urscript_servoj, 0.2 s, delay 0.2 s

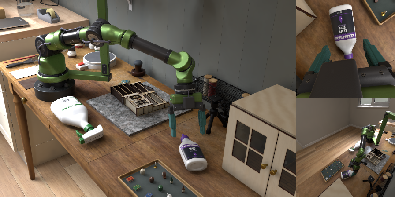R joints -57 65 26 43 -66 74 44, 318 577 74, 38 14 -91, 32 -95 -2, 84. Camera 1289 593 712, -87 -13 -48, -15 99 1
servoj([-1.0022, 1.1280, 0.4462, 0.7579, -1.1576, 1.2923, 0.7739])
rq_move(27)

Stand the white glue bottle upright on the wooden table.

servoj([-1.0058, 1.1910, 0.4388, 0.7010, -1.1547, 1.2719, 0.7646])
